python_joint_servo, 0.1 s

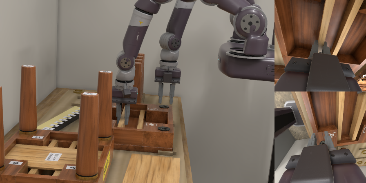R joints -41 27 51 83 -1 20 -56, 333 47 974, 0 -1 -100, 99 14 0, 30. L joints 0 54 26 83 15 17 -96, 469 173 913, 1 -8 -100, -99 -14 0, 17. Torso joints 876. Base. Camera 128 1731 1391, 18 -96 -22, -98 -20 6
right.servo_j([-0.717, 0.472, 0.882, 1.442, -0.016, 0.347, -0.978])
right.gripper.move(0.030)
left.servo_j([0.001, 0.948, 0.452, 1.442, 0.264, 0.300, -1.682])
left.gripper.move(0.017)
torso.move(0.876)
base.move(0.000, 0.000, 0.000)

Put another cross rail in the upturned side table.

left.servo_j([0.003, 0.952, 0.453, 1.438, 0.268, 0.298, -1.688])
left.gripper.move(0.000)
